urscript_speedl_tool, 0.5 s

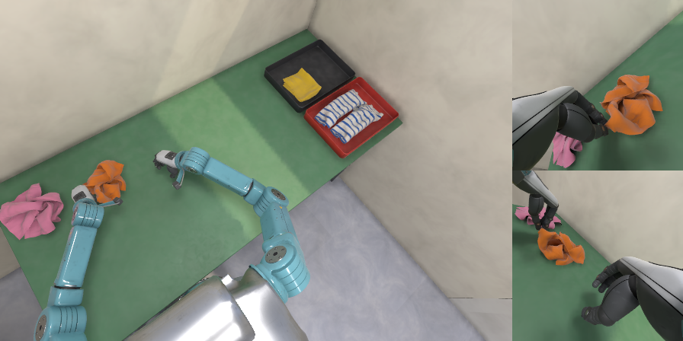R -203 1019 421, -16 98 -7, -79 -9 60, 41, tips 15 19 124, 21 74 125, 4 74 125. L -448 1052 305, -7 99 7, 70 10 -71, 0, tips 15 -39 125, 22 -50 126, 4 -46 125. Base. Camera 1939, 12 91 39, 99 -13 0

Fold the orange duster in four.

speedl(in_tool([0.008, -0.023, 0.000, -0.05, -0.04, -0.08]), a=5) # right
rq_move(146) # right
set_thumb([0.000, 0.000, 0.000]) # right
set_index([0.000, 0.000, 0.000]) # right
set_middle([0.000, 0.000, 0.000]) # right
speedl(in_tool([-0.002, 0.004, -0.033, 0.06, 0.01, 0.03]), a=5) # left
rq_move(255) # left
set_thumb([0.000, 0.000, 0.000]) # left
set_index([0.000, 0.000, 0.000]) # left
set_middle([0.000, 0.000, 0.000]) # left
set_base([0.000, 0.000, 0.000])
